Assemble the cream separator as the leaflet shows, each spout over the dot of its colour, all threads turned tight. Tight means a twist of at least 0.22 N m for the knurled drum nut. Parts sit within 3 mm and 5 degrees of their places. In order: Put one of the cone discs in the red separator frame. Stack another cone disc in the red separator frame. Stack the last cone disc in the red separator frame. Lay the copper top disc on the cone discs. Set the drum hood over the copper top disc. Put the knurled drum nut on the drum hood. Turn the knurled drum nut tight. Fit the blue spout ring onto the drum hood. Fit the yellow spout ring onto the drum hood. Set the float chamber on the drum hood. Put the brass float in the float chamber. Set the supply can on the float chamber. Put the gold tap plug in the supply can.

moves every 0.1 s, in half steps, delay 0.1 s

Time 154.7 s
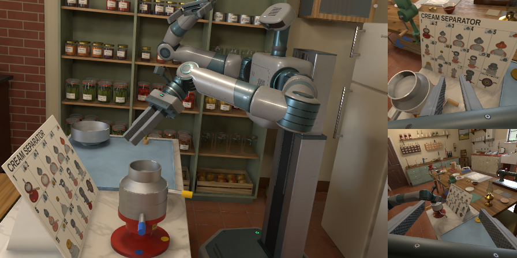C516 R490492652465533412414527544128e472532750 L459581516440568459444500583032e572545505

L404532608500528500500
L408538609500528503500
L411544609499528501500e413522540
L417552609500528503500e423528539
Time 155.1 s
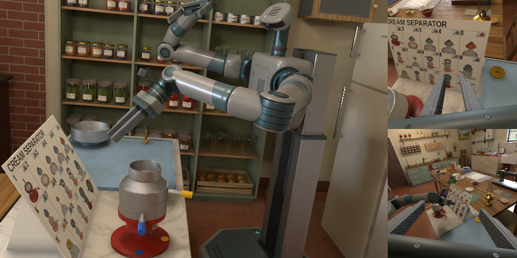C516 R490492652465533412414527544128e472532750 L443586533434568469457500590032e558548510

L423560610500528503500e426530542
L428570607500528503500e432538542
L432578603499526501500e430540546
L433584597500524500500
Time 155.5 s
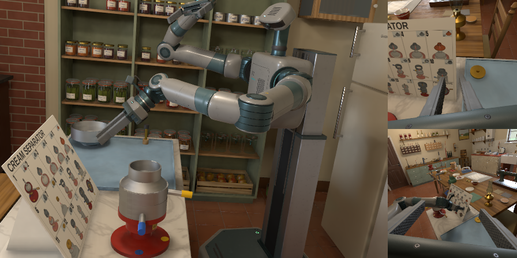C516 R490492652465533412414527544128e472532751 L432595548430568477469500595032e549552515

L430586588500522500500
L424588571501520501500
L422586552500516503500
L432574528
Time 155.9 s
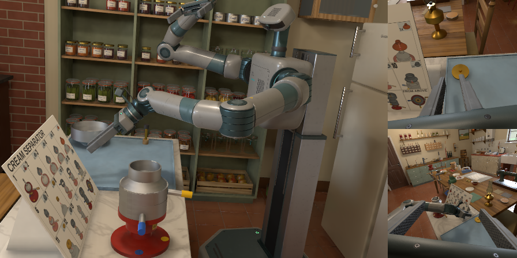C516 R490492652465533412414527544128e472532750 L419610563428568487483500598032e537561525

L445556509
L466532500
hold
hold
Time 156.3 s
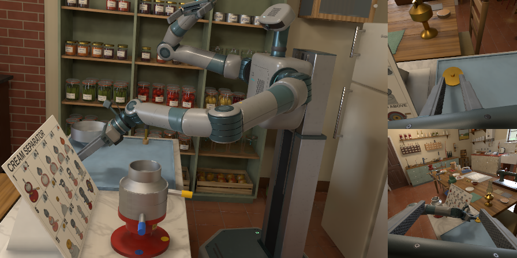C516 R490492652465533412414527544128e472532750 L410620565427568489486500599032e532565530

L500498500
L501498501500500500500
hold
L494506500
L480518497e484506518
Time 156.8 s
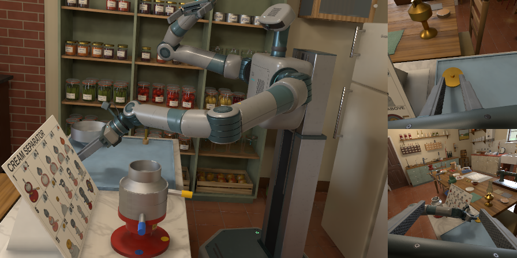C516 R490492652465532412414527544128e472532750 L409620565427568489486500599032e532565530

L463534494e476512529
L452544491
L449548494
L455542494
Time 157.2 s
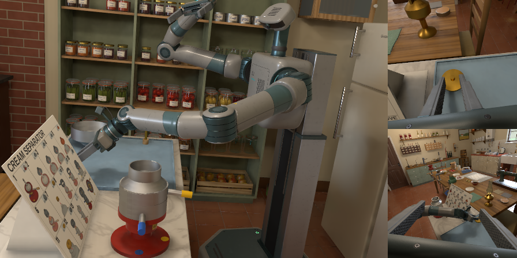C516 R490492652465533412414527544128e472532750 L402627564427568489486500599032e528568535

L465534495
L473524495
L483516497
hold
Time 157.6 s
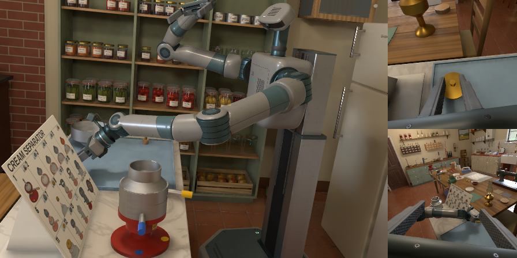C516 R490492652465533412414527544128e472532750 L397632563427568489486500599032e524570540

L497502500
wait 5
L501498499
hold
hold
L503498500
hold
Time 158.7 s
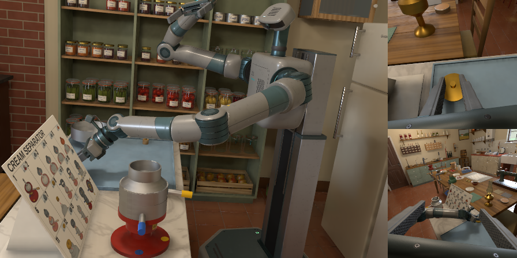C516 R490492652465532412414527544128e472532750 L396632563427568489486500599032e524571540

hold
L503498500500500500468
hold
hold
hold
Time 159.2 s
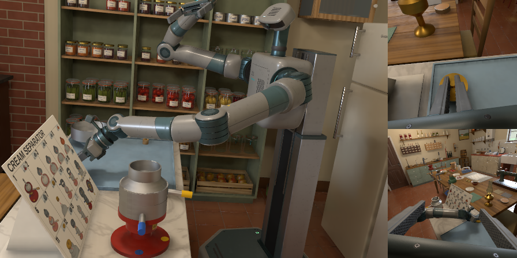C516 R490492652465532412414527544128e472532750 L396632563427568489486500599011e524571540

L503484500
L503460500
L507426499
L517394497500498500500e502444479
L537378495500494500500e516434465
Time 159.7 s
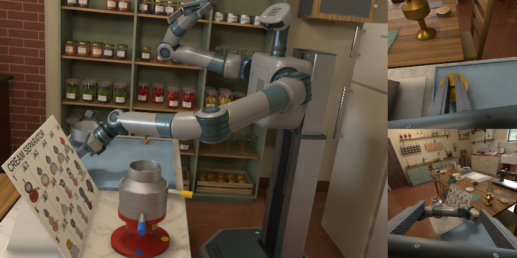C516 R490492652465532412414527544128e472532750 L397624562427567489485500599011e525566538

L562374489500492500500
L589386483500488500500
L609400477501484499500
L623414472501482499500
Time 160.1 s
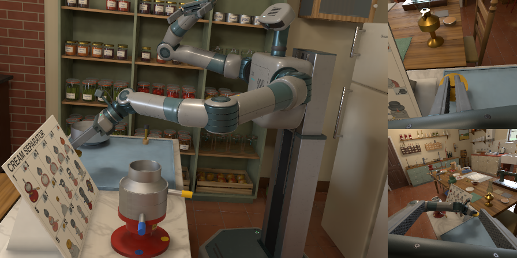C516 R490492652466532412414527544128e472532750 L409605560427567485480500598011e532557529

L630424467501480499500e573464437
L632430457499478499500e577466439
L631436445499478499500e580462441
L625440431499476499500
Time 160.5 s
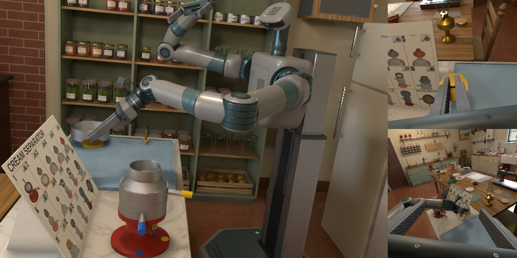C516 R490492652465532412414527544128e472532751 L429594554429567477469500595011e544551518

L618446415501474499500
L610450401501474499500
L602454389501474499500
L592456379499474499500
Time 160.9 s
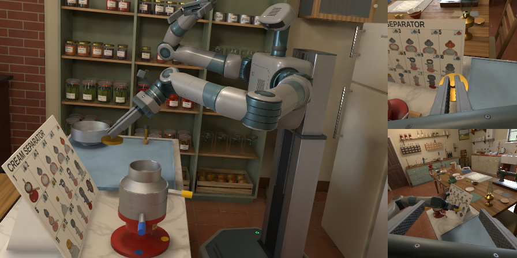C516 R490492652466532412414527544128e472532750 L446586539433567468457500590011e559547510

L585460372499474499500e587482463
L578462368499474499500e584484471
L573466366500474500500e584482474
L571468364500474500500
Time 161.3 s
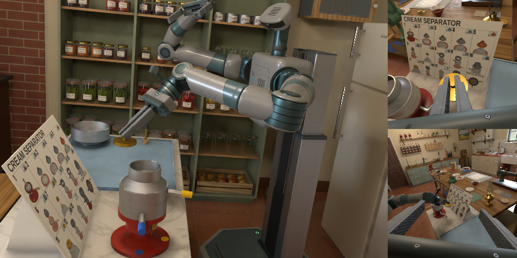C516 R490492652465533412414527544128e472532750 L459580519439568459444500583011e574545504

L569468362500474500500
L566468362500474500500
L566468362500474500500
L562472372500476500500
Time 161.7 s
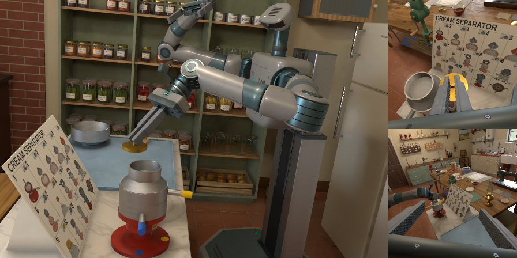C516 R490492652465533412414527544128e472532750 L469575496445568451433500574011e586543502

L556482386499478501500
L543498413497484500500
L530518442497490500500
L517526469499494499500
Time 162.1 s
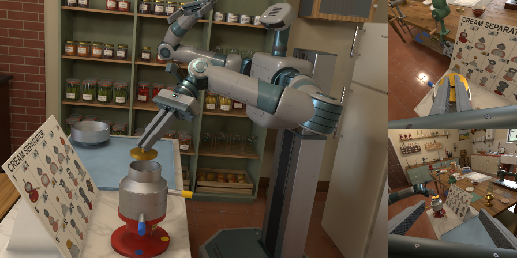C516 R490492652465533412414527544128e472532750 L477574480450568446426500568011e593544501

hold
hold
hold
L503498503
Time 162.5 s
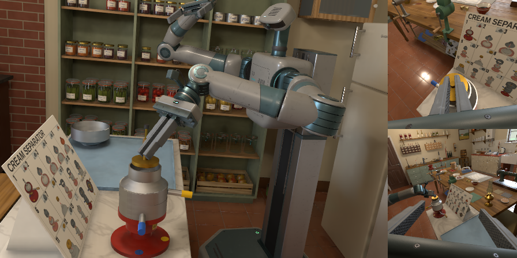C516 R490492652465533412414527544128e472532751 L478577478451568445425500566011e593545500

hold
hold
hold
L501496504
L500496506
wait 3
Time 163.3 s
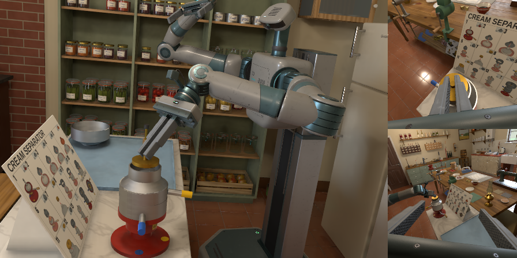C516 R490492652465533412414527544128e472532750 L478577479451568445425500567011e593545500

hold
L503500503
L503504503
L503508503
L503510503
L503510503
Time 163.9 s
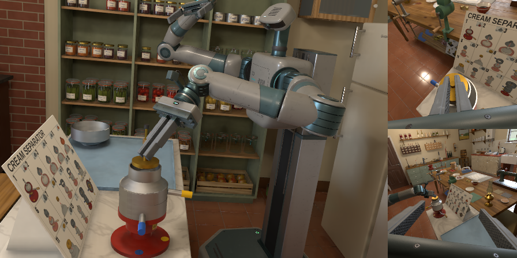C516 R490492652465533412414527544128e472532750 L478578479451568445425500567011e594545500

L503510503e500498500
L501510501e499498499
L500510503e497500500
L500512503e496504499
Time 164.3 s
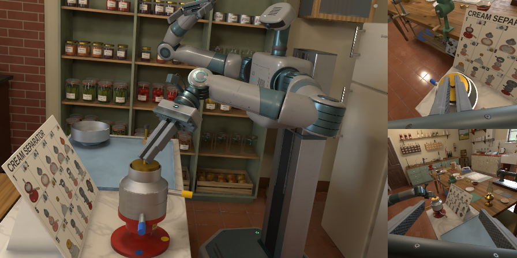C516 R490492652465533412414527544128e472532751 L478581479451568445425500567011e594545500

L503512503e497506500
L503510503e499504499
L503510503e500504500
L500510503e497502500
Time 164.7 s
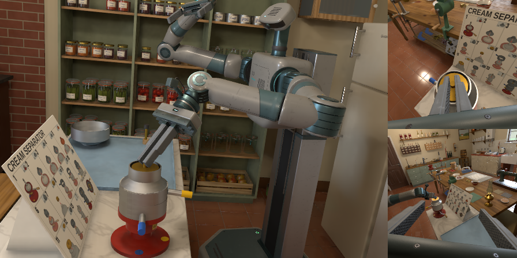C516 R490492652465533412414527544128e472532750 L478583479451568445425500567011e594546500

L500510503
L500512503
L503512503
L503510503
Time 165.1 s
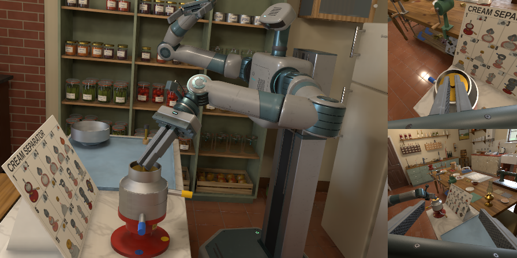C516 R490492652465533412414527544128e472532751 L478585479451568445425500567011e594546500

hold
hold
hold
L501498501500500500511
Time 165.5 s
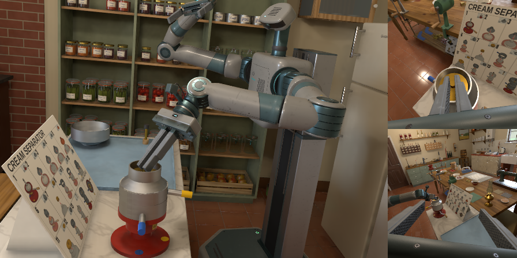C516 R490492652465533412414527544128e472532751 L478586479451568445425500566011e594546500

hold
hold
hold
L503494506
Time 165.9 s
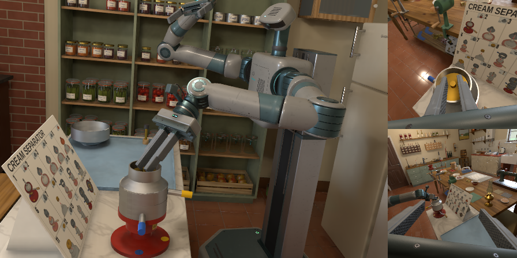C516 R490492652465533412414527544128e472532751 L478587479451568445425500566022e594546500

L514480517
L524464533500500500508
L525452565500504500500
L517450595500508500500
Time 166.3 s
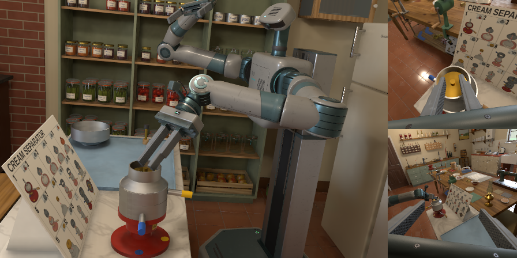C516 R490492652465533412414527544128e472532751 L480583483451568445426500567030e596545500

L495466623500514500500
L472486637500518500500
Re499506499 L453504644500522500500e428498509
L446510645500522500500e419496512
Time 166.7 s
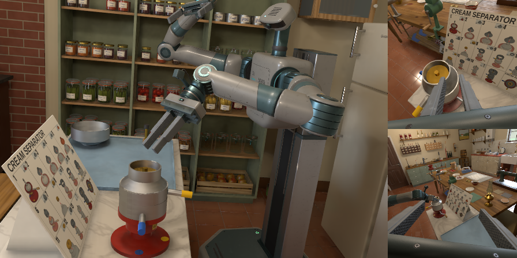C516 R490492652465533412414527544128e472532751 L478579503446568450432500573030e590545501

L446510645500522500500
L446510645500522500500
L446510648500524500500
L446512648500524500500
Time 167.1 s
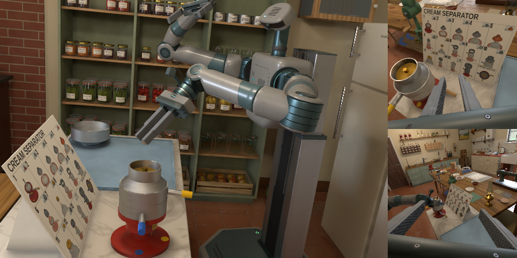C516 R490492652465533412414527544128e472532750 L470581522441567455440500580030e580544503

L445512647500524500500e396506534
L445512647500522500500e394502540
L446512645500522500500e393500546
L448512647500522500500
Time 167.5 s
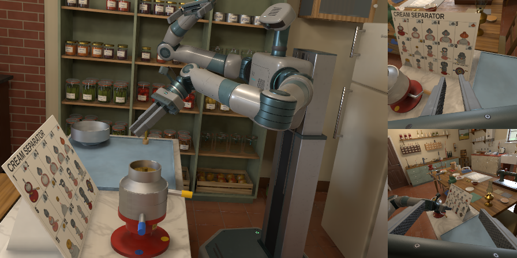C516 R490492652465533412414527544128e472532750 L460584548436567464451500587030e559545510

L448514647500524500500
L446516648501524501500
L446516645501524501500e402510565
L446518645501522501500
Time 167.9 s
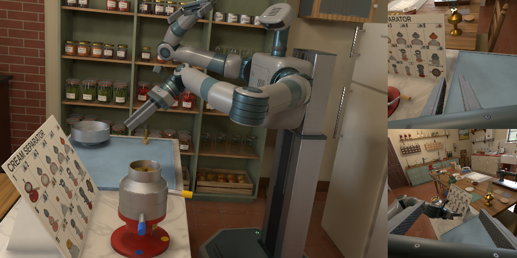C516 R490492652465533412414527544128e472532750 L452586568432568471461500592030e547547516

L449518645500524500500
L449520645500524500500
L449522645500524500500e413514585
L448522644501522501500e419512585
